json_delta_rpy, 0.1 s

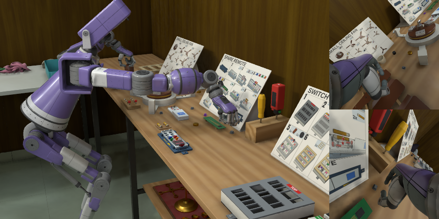R 728 -387 40, -1 1 -100, 61 -79 -1, 10, tips 17 29 106, 18 65 107, 7 43 74, -10 40 66. L 292 438 128, 0 0 -100, -100 9 0, 7, tips 17 -31 106, 18 -63 108, 6 -43 74, -10 -41 66. Base. Camera 328 -1963 696, 7 94 -34, 100 -9 -3

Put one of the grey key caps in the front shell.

{}
